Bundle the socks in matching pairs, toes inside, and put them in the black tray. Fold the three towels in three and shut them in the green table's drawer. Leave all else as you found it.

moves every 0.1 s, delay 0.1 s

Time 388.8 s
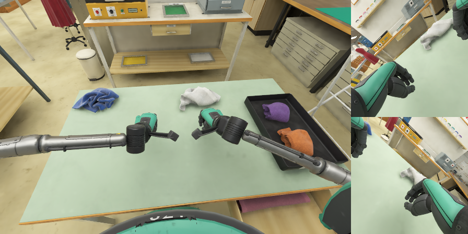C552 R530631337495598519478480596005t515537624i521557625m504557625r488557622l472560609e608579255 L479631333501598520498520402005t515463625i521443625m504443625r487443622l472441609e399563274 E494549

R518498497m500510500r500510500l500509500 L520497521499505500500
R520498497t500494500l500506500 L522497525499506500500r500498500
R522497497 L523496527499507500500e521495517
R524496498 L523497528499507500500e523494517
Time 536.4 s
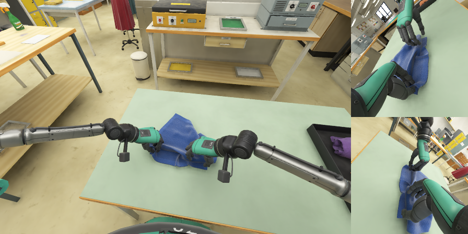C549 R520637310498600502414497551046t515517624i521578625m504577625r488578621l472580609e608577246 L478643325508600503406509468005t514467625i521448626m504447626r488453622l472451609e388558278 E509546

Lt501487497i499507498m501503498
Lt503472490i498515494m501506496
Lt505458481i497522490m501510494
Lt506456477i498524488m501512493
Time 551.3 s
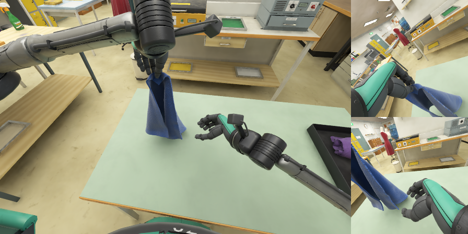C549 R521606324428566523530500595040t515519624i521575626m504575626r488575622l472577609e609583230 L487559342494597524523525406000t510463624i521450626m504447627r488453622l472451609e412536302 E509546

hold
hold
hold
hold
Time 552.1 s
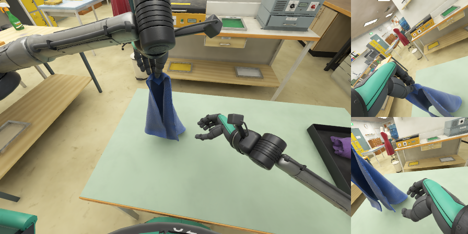C549 R521606324428566523530500595040t515519624i521575626m504575626r488575622l472577609e609583230 L487559342494597524523525406000t510463624i521450626m504447627r488453622l472451609e412536302 E509546

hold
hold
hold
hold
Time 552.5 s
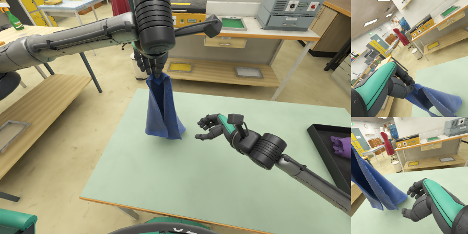C549 R521606324428566523530500595040t515519624i521575626m504575626r488575622l472577609e609583230 L487559342494597524523525406000t510463624i521450626m504447627r488453622l472451609e412536302 E509546

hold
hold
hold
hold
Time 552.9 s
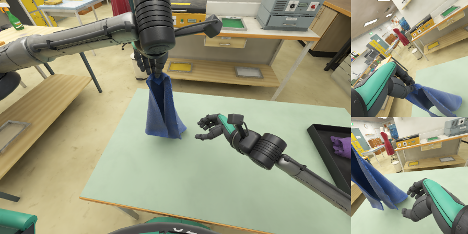C549 R521606324428566523530500595040t515519624i521575626m504575626r488575622l472577609e609583230 L487559342494597524523525406000t510463624i521450626m504447627r488453622l472451609e412536302 E509546

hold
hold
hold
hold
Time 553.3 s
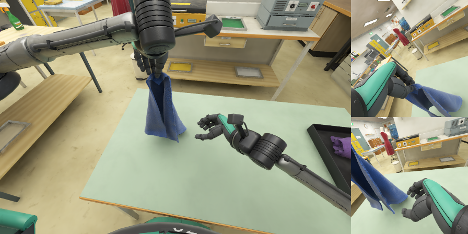C549 R521606324428566523530500595040t515519624i521575626m504575626r488575622l472577609e609583230 L487559342494597524523525406000t510463624i521450626m504447627r488453622l472451609e412536302 E509546

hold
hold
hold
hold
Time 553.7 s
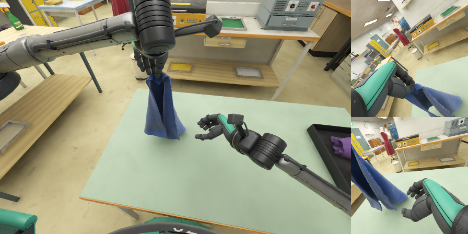C549 R521606324428566523530500595040t515519624i521575626m504575626r488575622l472577609e609583230 L487559342494597524523525406000t510463624i521450626m504447627r488453622l472451609e412536302 E509546

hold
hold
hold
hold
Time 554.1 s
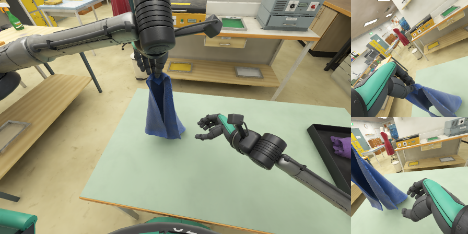C549 R521606324428566523530500595040t515519624i521575626m504575626r488575622l472577609e609583230 L487559342494597524523525406000t510463624i521450626m504447627r488453622l472451609e412536302 E509546

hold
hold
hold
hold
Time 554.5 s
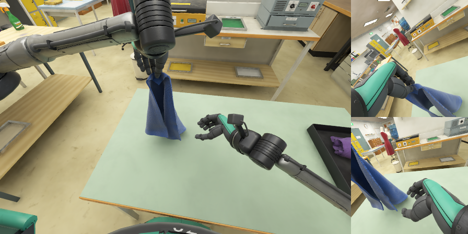C549 R521606324428566523530500595040t515519624i521575626m504575626r488575622l472577609e609583230 L487559342494597524523525406000t510463624i521450626m504447627r488453622l472451609e412536302 E509546

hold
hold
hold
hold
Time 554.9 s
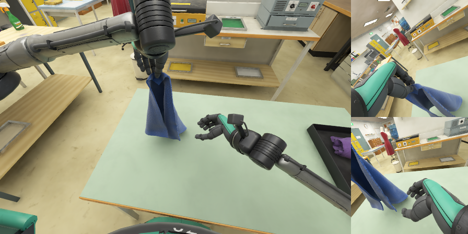C549 R521606324428566523530500595040t515519624i521575626m504575626r488575622l472577609e609583230 L487559342494597524523525406000t510463624i521450626m504447627r488453622l472451609e412536302 E509546

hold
R495501500500501500500t500505500i500495500m500495500r500495500l500496500
R490502500500502500500t500510498i500495499m500497499l500495500
R486504500500503500500t500502500i500498500m500498500r500499500l500499500
R484505500500504499500t500506499i500496499m500498499r500499500l500498500
R481507501500504500500t501516496i500491498m500495499l500499500
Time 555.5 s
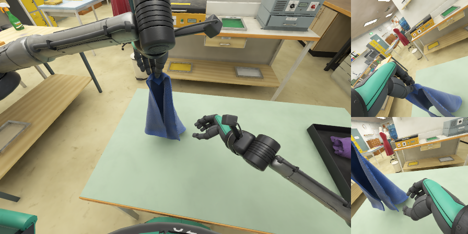C549 R516607324429566525533500594031t515525624i521571625m504572625r488571622l472573610e604588231 L487559342494597524523525406000t510463624i521450626m504447627r488453622l472451609e412536302 E509546

R479508501500504500500t500501500i500499500m500499500
R480509502500504500500t501508498i500496499m500497499
R481511503500504500500t499489503i500505502m500501501
R482513504i500503501
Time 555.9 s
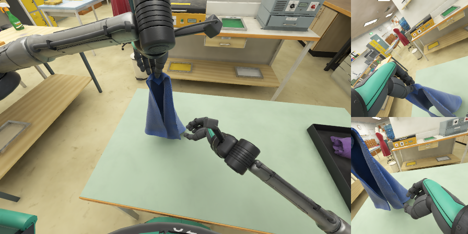C549 R508611325430566529539500592018t516533622i521565624m504568624r488570621l472572609e594595232 L487559342494597524523525406000t510463624i521450626m504447627r488453622l472451609e412536302 E509546

R483513505e484508506
R485512505t500497500
R488512506
R491511505
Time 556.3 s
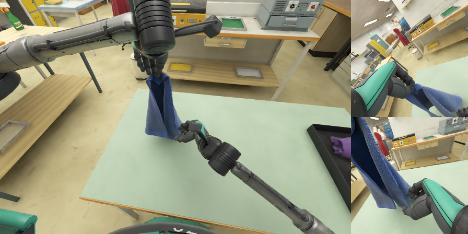C549 R502616327431566530540500592030t515524624i521569625m504569625r488570621l472572609e588599234 L487559342494597524523525406000t510463624i521450626m504447627r488453622l472451609e412536302 E509546

R493508504
R496504502
hold
hold
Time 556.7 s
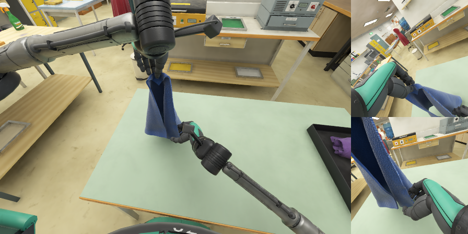C549 R499619328431566530540500592030t515525624i521569625m504569625r488570621l472572609e586600235 L487559342494597524523525406000t510463624i521450626m504447627r488453622l472451609e412536302 E509546

hold
hold
Rt500505500i500495500m500495500r500495500l500495500
hold
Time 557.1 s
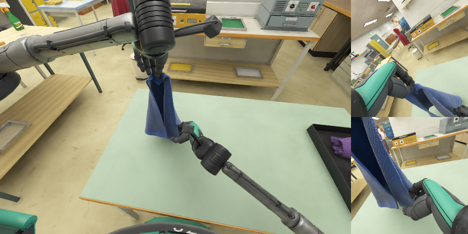C549 R499619328431566530540500592030t515525624i521569625m504569625r488570622l472572610e586600235 L487559342494597524523525406000t510463624i521450626m504447627r488453622l472451609e412536302 E509546

Ri500495500m500495500r500495500l500495500
Rt500504500i500495500m500495500r500495500l500494500
Ri500495500m500495500r500495500l500494500
R500500500t500503500i500494500m500495500r500495500l500494500
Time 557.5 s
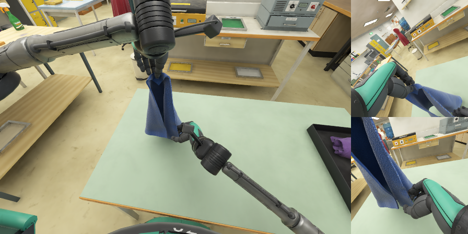C549 R499619328431566530540500592017t515530624i521562626m504562626r488563622l472564610e586600235 L487559342494597524523525406000t510463624i521450626m504447627r488453622l472451609e412536302 E509546

Rt500504500i500494500m500495500r500495500l500494500
Rt500504500i500494500m500495500r500495500l500494500
Rt500504500i500494500m500494500r500495500l500494500
Rt500504500i500494500m500494500r500495500l500494500
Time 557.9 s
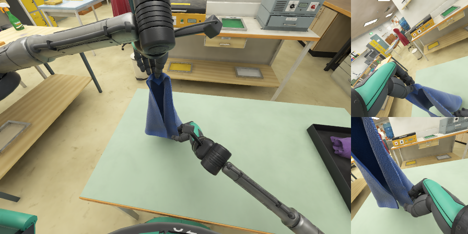C549 R499619328431566530540500592006t515535624i521555626m504556626r488557622l472557610e586600235 L487559342494597524523525406000t510463624i521450626m504447627r488453622l472451609e412536302 E509546

Rt500504500i500494499m500494500r500495500l500494500
Rt500505500i500494498m500494499r500495500l500495499
Rt500507499m500495499r500495500
Rt500510497i499494498m500496498r500496500
